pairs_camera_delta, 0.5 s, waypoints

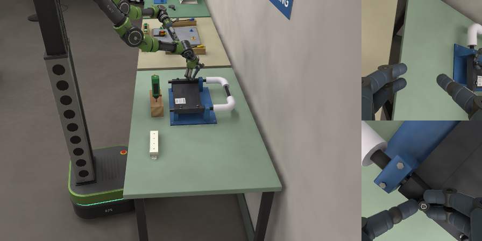R 74 -256 2043, 2 81 59, -60 48 -64, 7, tips 0 -13 129, 12 11 130, -12 12 130. L -29 -550 2256, 49 86 13, 5 12 -99, 41, tips 0 30 145, 12 -29 146, -12 -29 146. Base. Camera 1049, -1 -82 -57

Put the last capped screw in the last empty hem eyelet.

R: position x=+0 y=-1 z=+0 rotation rx=+0.0 ry=+0.1 rz=+0.1 grip=+5 thumb thumb_x=+0 thumb_y=-3 thumb_z=+0 index index_x=+0 index_y=+3 index_z=+0 middle middle_x=+0 middle_y=+3 middle_z=+0 | L: position x=+0 y=+0 z=-1 rotation rx=+0.4 ry=-0.1 rz=+0.1 grip=+1 thumb thumb_x=+0 thumb_y=+0 thumb_z=+0 index index_x=+0 index_y=+0 index_z=+0 middle middle_x=+0 middle_y=+0 middle_z=+0 | base forward=+0 left=+0 turn_left=+0.0
